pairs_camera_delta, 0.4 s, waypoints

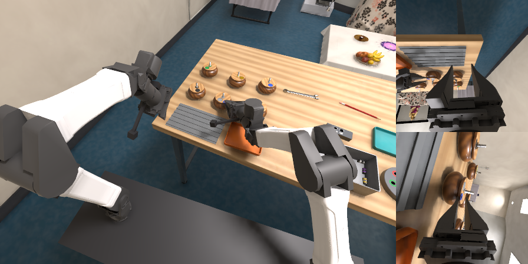R 126 -127 801, -15 -61 78, -5 -78 -62, 15. L -145 -57 668, 14 13 98, -95 -26 17, 40. Camera 1495, 0 -56 -83

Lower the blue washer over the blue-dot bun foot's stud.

R: rotation rx=-0.1 ry=+0.0 rz=+0.0 grip=-8 | L: rotation rx=+0.1 ry=-0.1 rz=+0.0
